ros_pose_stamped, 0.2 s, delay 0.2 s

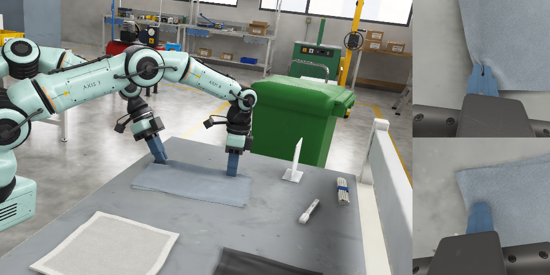R 361 -591 817, 0 0 -100, -99 -15 0, 0. L 329 -379 826, -8 -55 -83, -99 14 0, 2. Camera -676 -796 1273, 91 26 -32, 31 -95 11
right_pose: {position: {x: 0.3607, y: -0.5907, z: 0.8174}, orientation: {x: -0.758, y: 0.652, z: 0.002, w: 0.001}}
right_gripper: {position: 0.0000}
left_pose: {position: {x: 0.3293, y: -0.3793, z: 0.8256}, orientation: {x: 0.626, y: -0.723, z: 0.190, w: 0.221}}
left_gripper: {position: 0.0023}

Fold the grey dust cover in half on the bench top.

right_pose: {position: {x: 0.3362, y: -0.6168, z: 0.8265}, orientation: {x: -0.758, y: 0.652, z: 0.001, w: 0.001}}
right_gripper: {position: 0.0001}
left_pose: {position: {x: 0.3292, y: -0.3793, z: 0.8256}, orientation: {x: 0.626, y: -0.723, z: 0.190, w: 0.221}}
left_gripper: {position: 0.0037}
